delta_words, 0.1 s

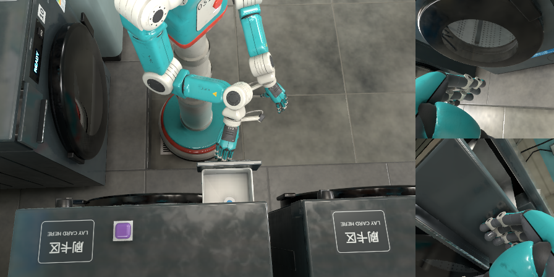R 62 875 214, -5 98 -20, -23 -20 -95, 49, tips 10 1 82, 14 61 83, 3 58 83, -8 61 81, -18 62 71. L 210 1015 406, 0 100 0, -73 0 68, 63, tips 10 8 81, 14 -69 82, 3 -70 83, -8 -70 80, -19 -69 68. Camera 1775, 1 96 27, 100 -1 0

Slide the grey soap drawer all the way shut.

R right 2 near 47 tipaway 0 open 1t500500500i500501500m500503499r500500500l500500500 L near 1 tipaway 0
